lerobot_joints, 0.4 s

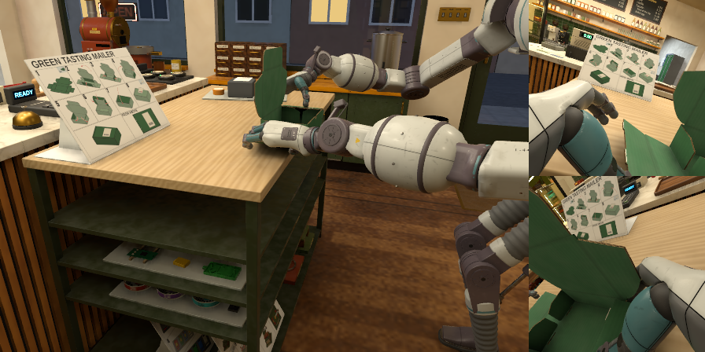R joints 67 39 -39 94 84 -54 40, 777 -73 935, -25 80 -55, 97 19 -16, 83, tips 24 6 154, 30 109 155, 6 109 155. L joints 36 62 -25 110 39 -16 77, 739 311 905, 42 -71 -57, -91 -33 -25, 100, tips 21 3 153, 30 -118 155, 6 -118 155. Torso joints 447. Base. Camera 469 1294 1240, 26 -88 -39, -96 -29 1
{"right_j1.pos": 66.9, "right_j2.pos": 39.1, "right_j3.pos": -39.2, "right_j4.pos": 93.6, "right_j5.pos": 84.5, "right_j6.pos": -54.5, "right_j7.pos": 39.9, "right_grip.pos": 70, "right_thumb_x.pos": 23.8, "right_thumb_y.pos": 5.8, "right_thumb_z.pos": 153.6, "right_index_x.pos": 29.9, "right_index_y.pos": 108.8, "right_index_z.pos": 155.1, "right_middle_x.pos": 6.0, "right_middle_y.pos": 109.0, "right_middle_z.pos": 154.6, "left_j1.pos": 36.3, "left_j2.pos": 62.0, "left_j3.pos": -24.6, "left_j4.pos": 109.5, "left_j5.pos": 39.4, "left_j6.pos": -16.4, "left_j7.pos": 76.7, "left_grip.pos": 84, "left_thumb_x.pos": 21.0, "left_thumb_y.pos": 2.9, "left_thumb_z.pos": 153.2, "left_index_x.pos": 30.2, "left_index_y.pos": -118.0, "left_index_z.pos": 154.7, "left_middle_x.pos": 5.9, "left_middle_y.pos": -117.6, "left_middle_z.pos": 154.6, "t1.pos": 447.1, "forward.pos": 0.0, "left.pos": 0.0, "turn_left.pos": 0.0}

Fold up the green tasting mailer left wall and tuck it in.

{"right_j1.pos": 66.2, "right_j2.pos": 39.2, "right_j3.pos": -40.0, "right_j4.pos": 93.7, "right_j5.pos": 83.9, "right_j6.pos": -51.9, "right_j7.pos": 37.8, "right_grip.pos": 56, "right_thumb_x.pos": 1.9, "right_thumb_y.pos": 19.6, "right_thumb_z.pos": 150.7, "right_index_x.pos": 30.3, "right_index_y.pos": 107.6, "right_index_z.pos": 154.8, "right_middle_x.pos": 5.0, "right_middle_y.pos": 107.7, "right_middle_z.pos": 153.6, "left_j1.pos": 55.9, "left_j2.pos": 63.5, "left_j3.pos": -42.2, "left_j4.pos": 102.3, "left_j5.pos": 80.8, "left_j6.pos": -17.8, "left_j7.pos": 47.2, "left_grip.pos": 83, "left_thumb_x.pos": 21.0, "left_thumb_y.pos": 0.9, "left_thumb_z.pos": 153.2, "left_index_x.pos": 30.2, "left_index_y.pos": -118.2, "left_index_z.pos": 154.7, "left_middle_x.pos": 6.1, "left_middle_y.pos": -118.2, "left_middle_z.pos": 154.5, "t1.pos": 445.9, "forward.pos": -0.1, "left.pos": 0.1, "turn_left.pos": 0.0}
